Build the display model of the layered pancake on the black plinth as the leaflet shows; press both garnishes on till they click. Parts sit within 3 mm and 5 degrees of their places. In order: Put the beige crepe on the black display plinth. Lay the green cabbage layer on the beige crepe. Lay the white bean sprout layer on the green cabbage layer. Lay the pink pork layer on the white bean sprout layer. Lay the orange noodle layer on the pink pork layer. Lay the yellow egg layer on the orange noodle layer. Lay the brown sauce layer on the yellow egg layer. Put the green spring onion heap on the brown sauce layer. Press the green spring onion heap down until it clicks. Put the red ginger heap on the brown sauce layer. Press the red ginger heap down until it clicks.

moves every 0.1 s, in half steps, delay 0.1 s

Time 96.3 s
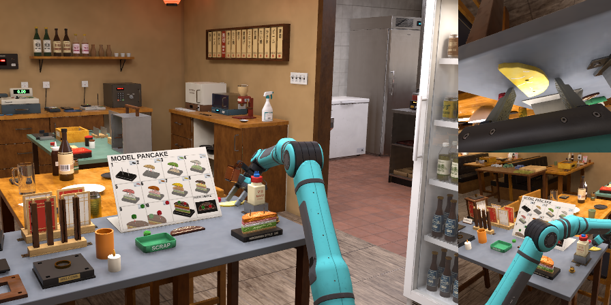C511 R503663782441575471544500410076

hold
R499496497500500500460
R499496497500500500460
R499496497500500500460
R499496497500500500490
R499484497500502500490
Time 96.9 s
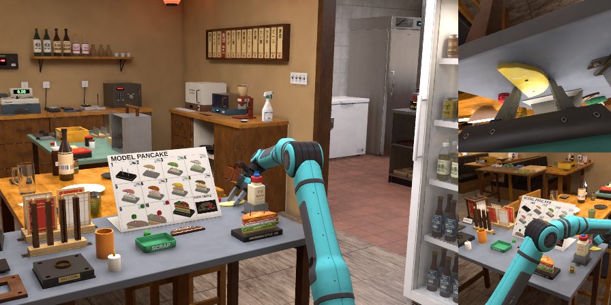C511 R503663782441575470544499410055

R498460499500504500490
R498430499500514500500
R497402501500530500500
R497386501502548501500
R498382499502560501500
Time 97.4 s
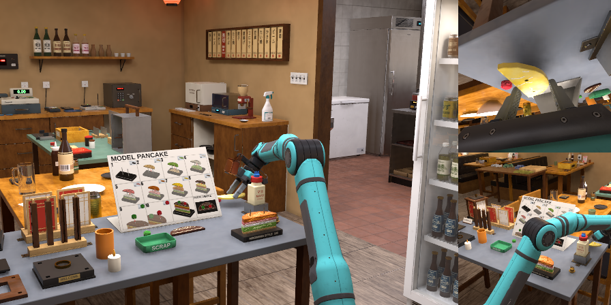C511 R502653782439575476536499407055

R501384498502568501500
R501388494500570500500
R503390490502572500500
R505394484502572500500
R507396474502572500500
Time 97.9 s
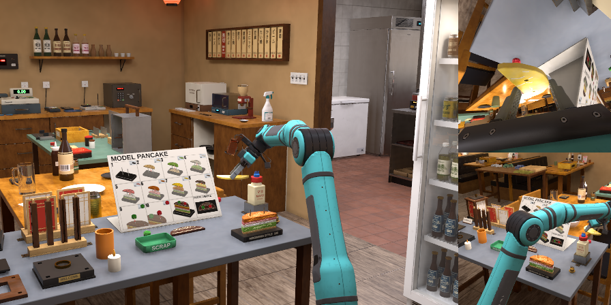C511 R503631782435576506490499400055

R509400462502572500500
R510412448502570500500
R513424434502570499500
R516444422502570499500
R517462411502572499500
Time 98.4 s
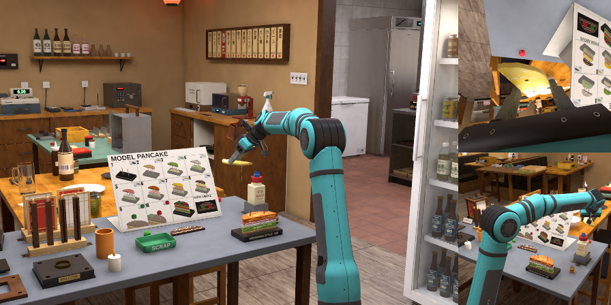C511 R505614773445576536445499417055

R516482404500572500500
R514498399500572500500
R512510398500570500500
R511516398500570500500
R508518397500570500500
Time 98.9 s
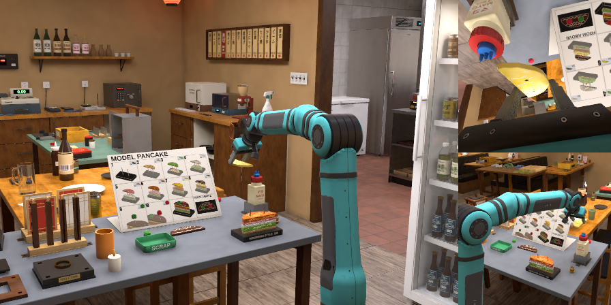C511 R508612754469576557412500452055

R508520397500572500500
R506522398501572498500
R509522397501572498500
R511522396500572498500
R513524397502572500500
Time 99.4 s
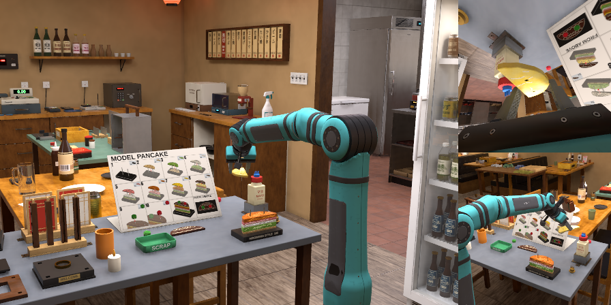C511 R509617734499576565400500498055

R517526395502572500500
R521526394502572500500
R525528394500572500500
R529528391499574498500
R535530392497574499500
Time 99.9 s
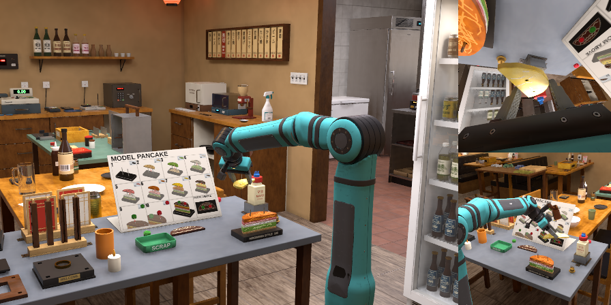C511 R512623714529575559411499545055

R540532392497574499500
R542534394497570500500
R543536397497562500500
R537538411499550499500
R530540434498534499500
